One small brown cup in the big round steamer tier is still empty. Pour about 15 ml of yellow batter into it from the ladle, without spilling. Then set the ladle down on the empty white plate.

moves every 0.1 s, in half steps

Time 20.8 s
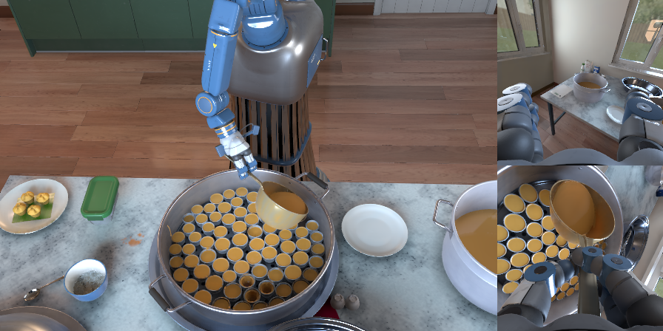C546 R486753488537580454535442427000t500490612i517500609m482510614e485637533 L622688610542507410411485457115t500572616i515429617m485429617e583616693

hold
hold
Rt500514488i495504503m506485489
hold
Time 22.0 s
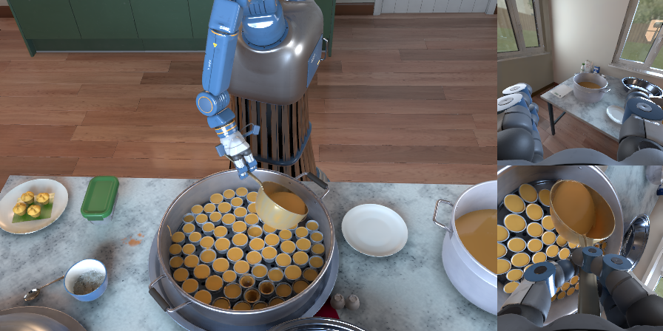C546 R486752488537581454535442427000t500490612i517500609m482510614e486636533 L622688610542507410411485457115t500572616i515429617m485429617e583616693

hold
hold
hold
hold
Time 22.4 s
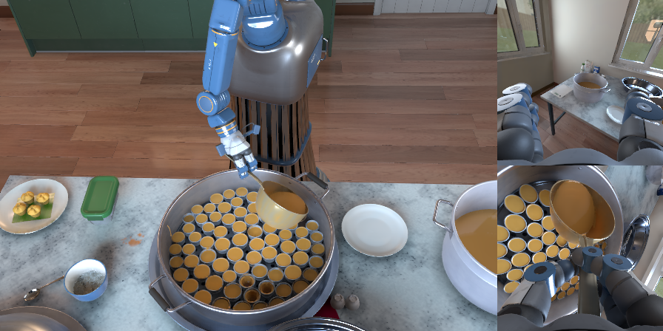C546 R487752488537581454535442426000t500490612i517500609m482510614e486636534 L622688610542507410411485457115t500572616i515429617m485429617e583616693

hold
hold
R500496500498500499500
hold
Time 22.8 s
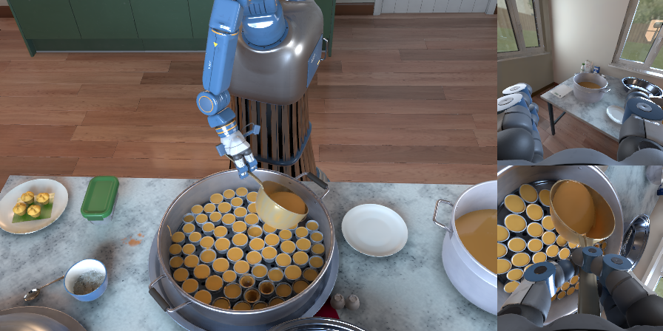C546 R487752488536581454535442427000t500490612i517500609m482510614e486636534 L622688611542507410411485457115t500572616i515429617m485429617e583616693

hold
hold
hold
hold
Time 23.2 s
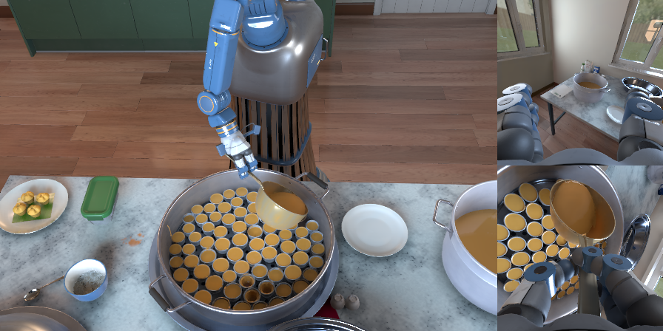C546 R487752488536581454536442427000t500490612i517500609m482510614e486636534 L622688611542507410411485457115t500572616i515429617m485429617e583616693

R501496503
hold
R498498499500498494500
R491504496503498488500i495505504
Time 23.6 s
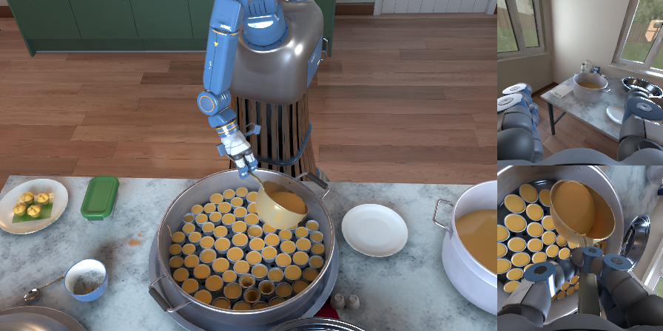C546 R487752488537581454535442427000t500490612i517500609m482510614e486636534 L623688611542507410411485457115t500572616i515429617m485429617e583616693

R485508494504498484500
R484510491508498482500
R482508490510500482500
R484506491510500482500
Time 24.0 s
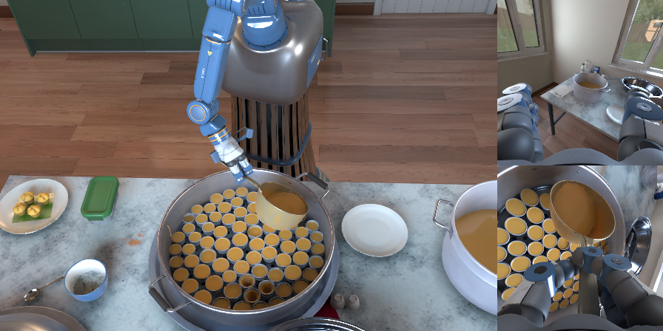C546 R484755486545579459531443424000t500490612i517500609m482510614e482642531 L622688610542507410411485457115t500572616i515429617m485429617e583616693

R484504491508500482500
R487502495508500482500
R487502495506500485500e483518495
R493500497505500489500e486514496
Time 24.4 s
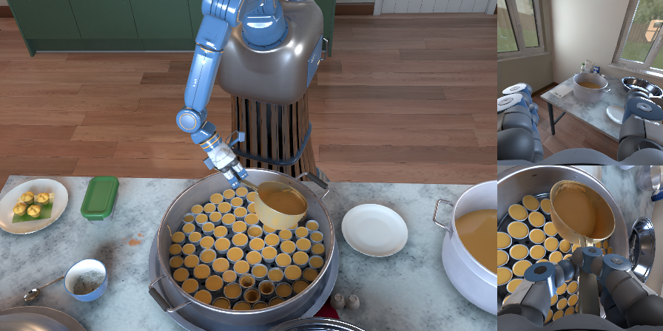C546 R481756485553577464525446420000t500490612i517500609m482510614e479647529 L622688610542507410411485457115t500572616i515429617m485429617e583616693

R496500498504500491500e490510498
Re494506500
hold
hold
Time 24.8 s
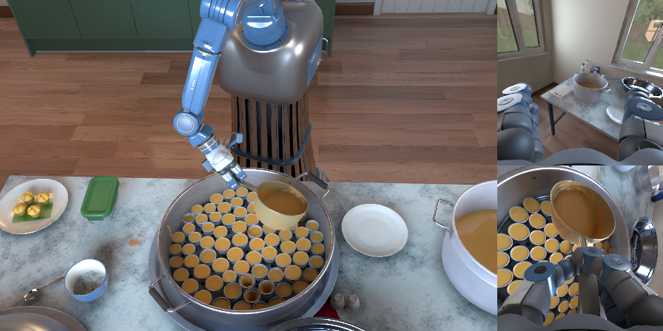C546 R480757484555576466523447418000t500490612i517500610m482510614e478648529 L622688611542507410411485457115t500572616i515429617m485429617e583616693

hold
hold
hold
R497496501
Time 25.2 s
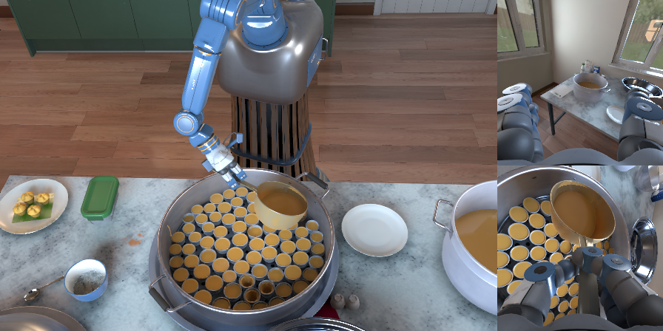C546 R480757484555576466523447418000t500490612i517500610m482510614e478648529 L622688611542507410411485457115t500572616i515429617m485429617e583616693

hold
hold
hold
R500498500500500494500
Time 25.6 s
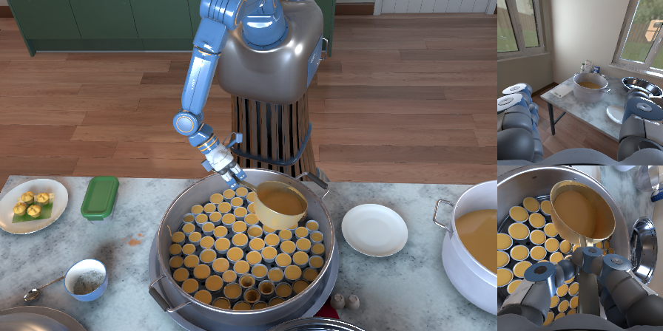C546 R480757484555576466523447418000t500490612i517500610m482510614e478648529 L622688611542507410411485457115t500572616i515429617m485429617e583616693

R498498499501500492500
R494500498503500488500
R493502497506500485500
R491502496510500482500
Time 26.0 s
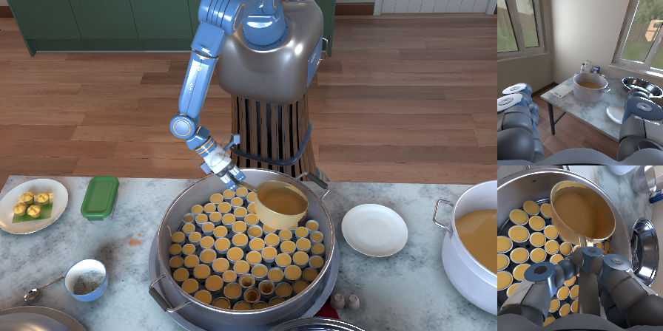C546 R479757483560574469520449417000t500490612i517500610m482510614e477651528 L622688611542507410411485457115t500572616i515429617m485429617e583616693

R493496497511500479500
R497488501513500475500
R505478504513500473500
R510470506514502471500
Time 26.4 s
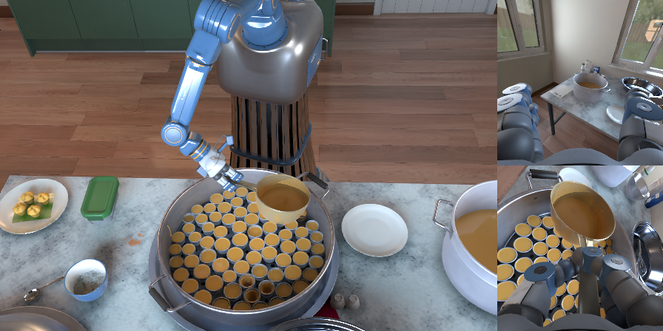C546 R479756483570567476513455412000t500490612i516500610m482510614e474656527 L622688610542507410411485457115t500572616i515429617m485429617e583616693

R521468511514504471500
R540476519511512479500
R558482522506522485500
R569488522502528490500
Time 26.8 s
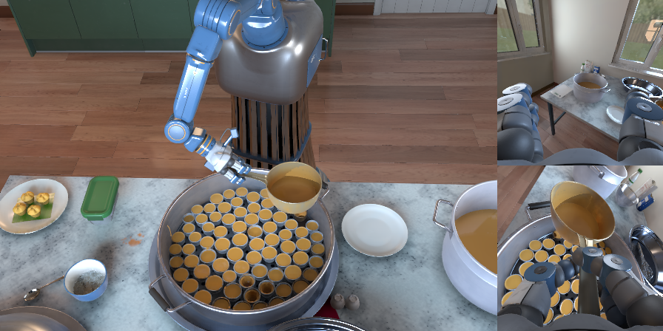C546 R487751486576559474498461408000t500490612i516501610m482510614e475653528 L622688610543507410411485457115t500572616i515429617m485429617e583616693

R571492523499530493500
R570496525500530496500
R570496525500530496500
R570498525500530496500
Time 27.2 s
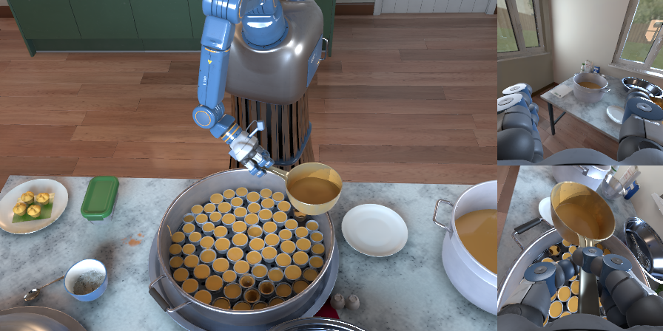C546 R501750490570558459479462410000t500490612i516501610m482510614e480644530 L622688610543507410411485457115t500572616i515429617m485429617e583616693

R570496525500530496500
R571496523500530496500
R571496523497530497500
R571496523497530497500
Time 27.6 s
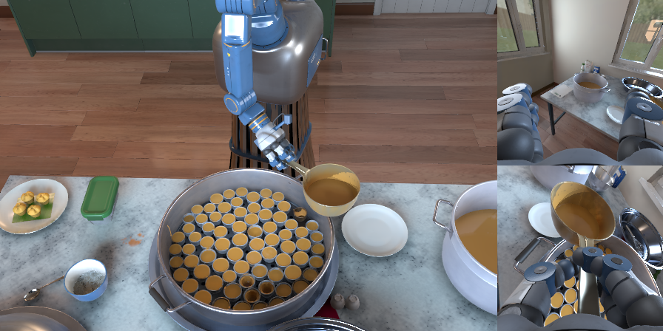C546 R516750496559559445459463417000t500490612i516501610m482510614e488641530 L622688611543507410411485457115t500572616i515429617m485429617e583616693

R571496523497530497500
R568496524497530497500
R568496524497532497500
R569496522497532497500
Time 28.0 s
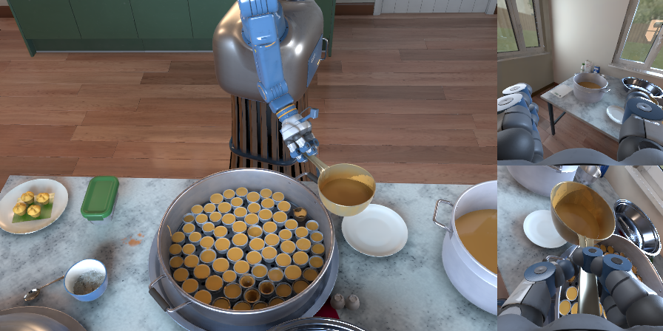C546 R534750501543559431439462430000t500490612i516501610m482510614e500642529 L622688611543507410411485457115t500572616i515429617m485429617e583616693

R569496522497530497500
R569496522497530497500
R571498523497532497500
R573502522496530498500
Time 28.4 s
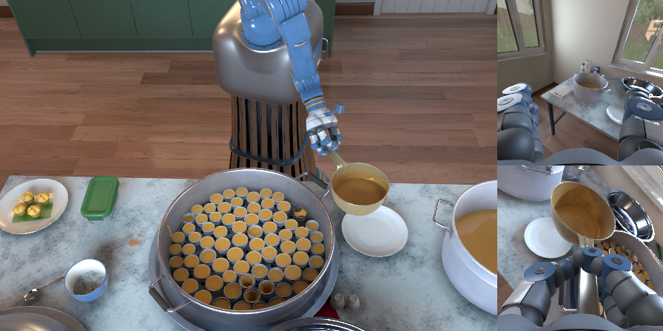C546 R550750506527559424425463445000t500490612i516501610m482510614e516645529 L622688611543507410411485457115t500572616i515429617m485429617e583616693

R571512521498528499500
R564534513496520498500
R555556508496512498500
R545568501
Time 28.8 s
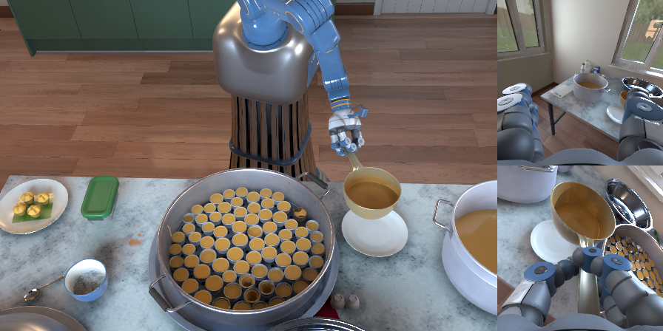C546 R564758509514559421417463458000t500490612i516501610m482510614e531656530 L623688611543507410411485457115t500572616i515429617m485429617e583616693

R539572499
R526574500
R517574501
R506566500
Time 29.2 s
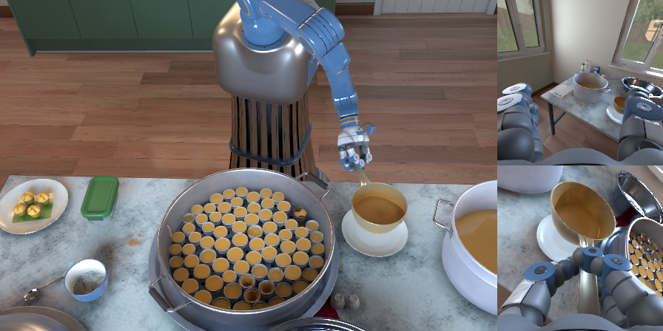C546 R571775509514559421417463458000t500490612i516501610m482510614e538673530 L623688611543507410411485457115t500572616i515429617m485429617e583616693

R502556501
R499542502
R497532501
R497520501
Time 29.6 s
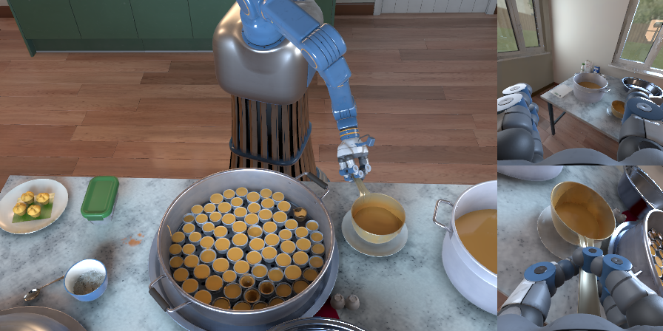C546 R571786509514559421417463458000t500490612i516501610m482510614e540683531 L623688611542507410411485457115t500572616i515429617m485429617e583616693

R499512502
R499504502
hold
hold
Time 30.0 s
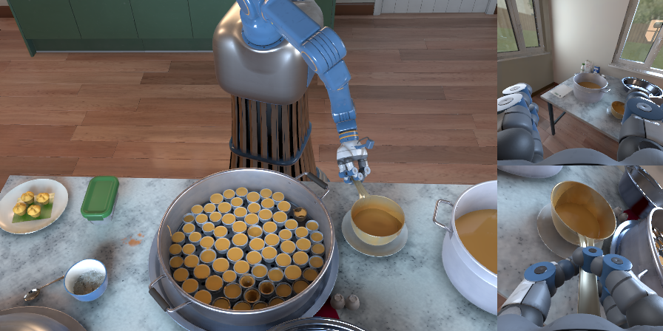C546 R571787509514559420417463458000t500490612i517501610m482510614e540685531 L623688611542507410411485457115t500572616i515429617m485429617e583616693

R500500500499500502500t500511491i498503502m504489493
Rt500504497i499501501m502496498
R500500500497500501500t500499500i500501500m500501500
Rt500498500i500502500
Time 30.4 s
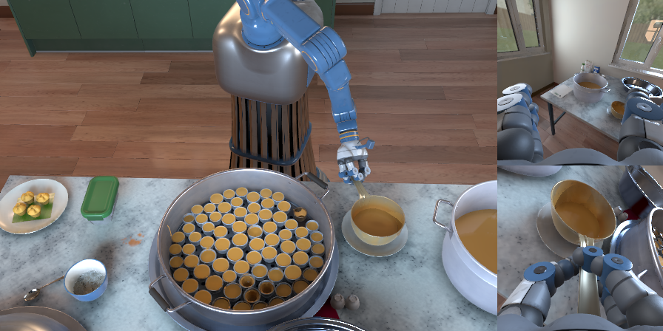C546 R571788509513559421418462458000t500489612i517501610m481511614e541685531 L622688611542507410411485457115t500572616i515429617m485429617e583616693

Rt500498500i500503501m501501500
Rt500498500i499504501m501501499
Rt500493501i499511503m502506500
Rt500484502i499517505m503515502
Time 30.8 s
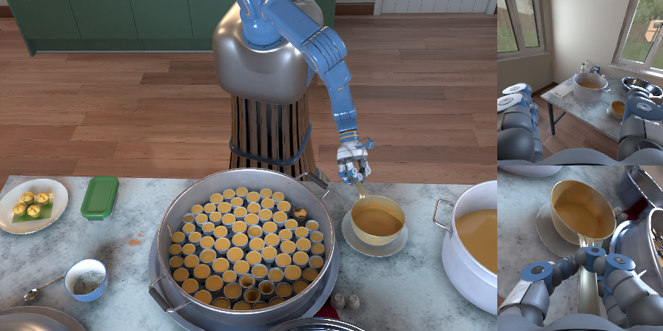C546 R571788509513559420418462458000t500486613i517504610m481513614e541685531 L622688611542507410411485457115t500572616i515429617m485429617e583616693

Rt500479502i499525506m503525502
Rt500482502i499523505m504526501
Ri499519504m502513502
Rt500494501m501504501
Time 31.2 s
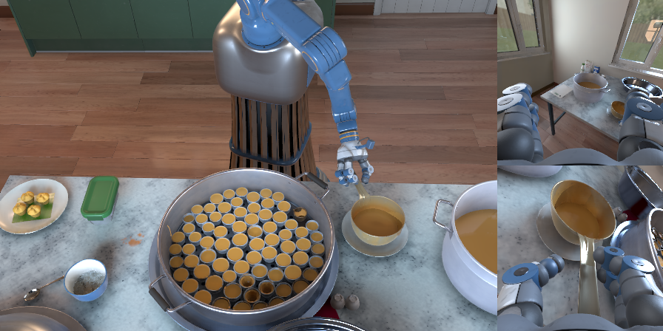C546 R571788509513559420418462458043t500467615i516527616m485536616e541685531 L622688611542507410411485457115t500572616i515429617m485429617e583616693

R499498502m500498501
R498490504
R498480506
R495464513
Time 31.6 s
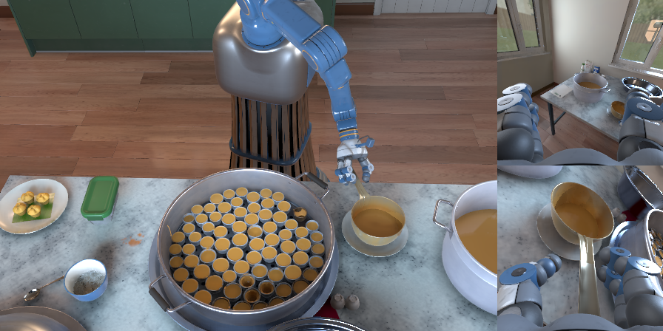C546 R571786509513559420418462458048t500464616i515534617m485535617e541683531 L623688611542507410411485457115t500572616i515429617m485429617e583616693

R492448520i500501500
R489434528
R486426533e491442501
R485432535e487446499
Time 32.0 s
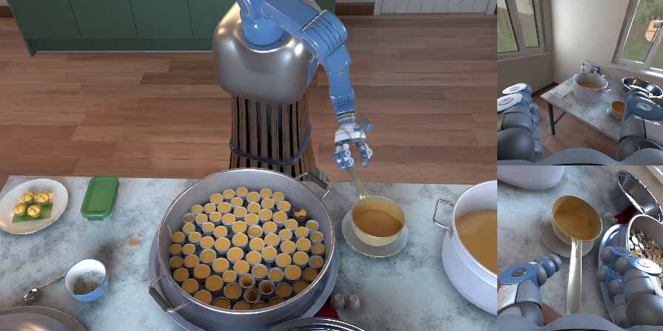C546 R569772515514559420418462458048t500464616i515534617m485534617e540671531 L623688611542507410411485457115t500572616i515429617m485429617e583616693

R488444530
R493462521
R496478514
R498488506
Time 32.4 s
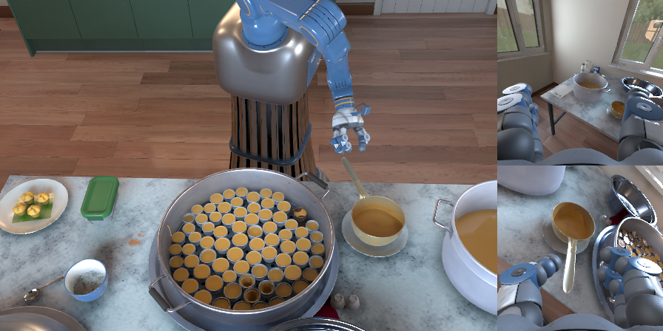C546 R567763520514559420418462458048t500464616i515534617m485534617e539664531 L623688611542507410411485457115t500572616i515429617m485429617e583616693

hold
hold
hold
hold
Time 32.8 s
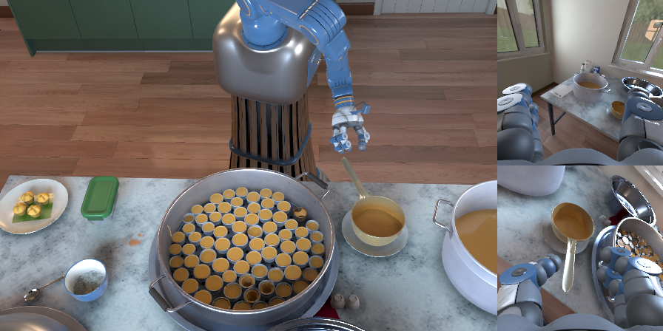C546 R567763520513558420418462458048t500464616i515534617m485534617e539664531 L622688611542507410411485457115t500572616i515429617m485429617e583616693

hold
hold
hold
hold
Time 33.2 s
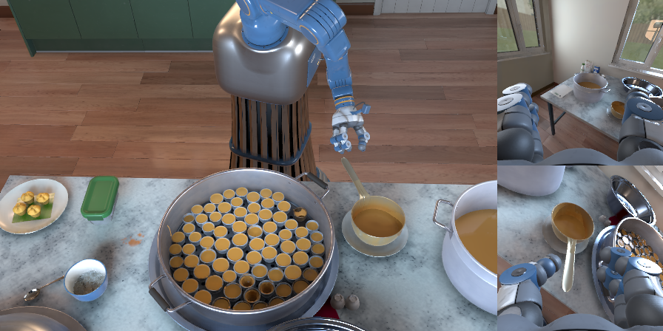C546 R567763520513558420418462458048t500464616i515534617m485534617e539664531 L622688611542507410411485457115t500572616i515429617m485429617e583616693

hold
hold
hold
hold
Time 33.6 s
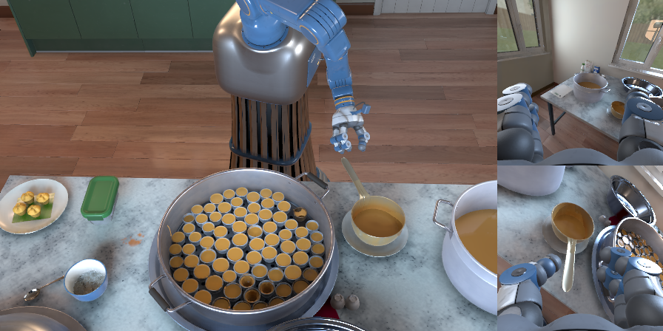C546 R567763520513558420418462458048t500464616i515534617m485534617e539664531 L622688611542507410411485457115t500572616i515429617m485429617e583616693

hold
hold
hold
hold
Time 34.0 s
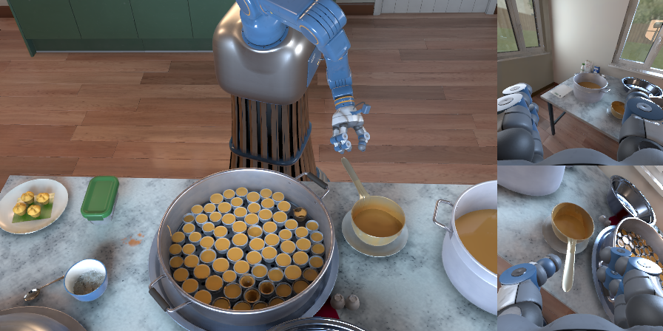C546 R567763520513558420418462458048t500464616i515534617m485534617e539664531 L622688611542507410411485457115t500572616i515429617m485429617e583616693

done
